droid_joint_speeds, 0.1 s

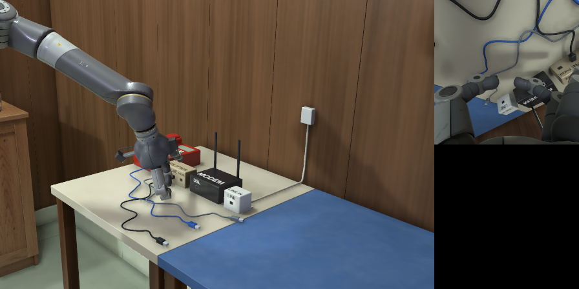R joints -44 67 -68 115 -66 -60 81, 633 -88 848, 35 -6 -94, 73 64 23, 25, tips 0 -26 158, 30 123 159, 0 23 160, -30 125 157. Torso joints 761. Base. Camera -274 -1014 1409, 73 61 -31, 65 -76 3

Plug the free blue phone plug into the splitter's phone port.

[0.21, -0.04, 0.02, 0.12, 0.02, 0.07, 0.36, 0.84, 0.000, 0.000, 0.000, 0.000, 0.000, 0.000, 0.000, 0.000, 0.000, 0.000, 0.000, 0.000, 0.003, 0.000, 0.000, 0.00]
